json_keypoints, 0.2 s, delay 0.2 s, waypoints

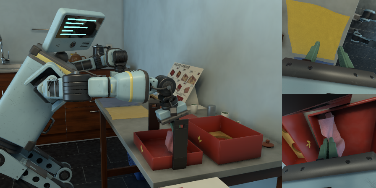R 561 -586 97, 31 0 -95, -95 0 -31, 3. L 470 42 142, 0 1 -100, -100 0 0, 50. Base. Camera 141 -1481 479, 28 93 -22, 96 -29 1
{"right": {"points": [524.2, -585.9, 211.3, 571.9, -586.0, 100.5, 550.1, -586.0, 93.5]}, "left": {"points": [470.0, 41.3, 261.9, 434.8, 41.9, 141.9, 505.1, 42.3, 141.9]}, "base": [0.0, 0.0, 0.000]}

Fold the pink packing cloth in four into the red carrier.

{"right": {"points": [497.0, -585.0, 194.6, 548.9, -585.2, 85.9, 528.3, -585.2, 78.3]}, "left": {"points": [468.8, 41.0, 262.2, 434.8, 41.1, 141.8, 505.1, 41.5, 142.5]}}
